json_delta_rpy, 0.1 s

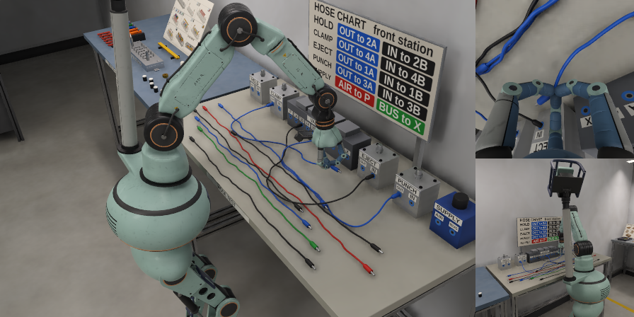R 450 -211 48, 6 -13 -99, 93 36 1, 0, tips 0 -9 133, 8 4 132, -4 5 132. Base. Camera -403 -1275 1004, 36 75 -56, 88 -48 -7

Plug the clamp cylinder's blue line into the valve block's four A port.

{"arm": {"position": {"x": -0.4, "y": 5.1, "z": 0.7}, "rotation": {"roll": 0.1, "pitch": -0.1, "yaw": 4.4}, "grip": 0.17, "thumb": {"thumb_x": 0.0, "thumb_y": 0.3, "thumb_z": -1.0}, "index": {"index_x": -0.1, "index_y": 0.0, "index_z": -1.0}, "middle": {"middle_x": 0.0, "middle_y": -0.8, "middle_z": -1.0}}}
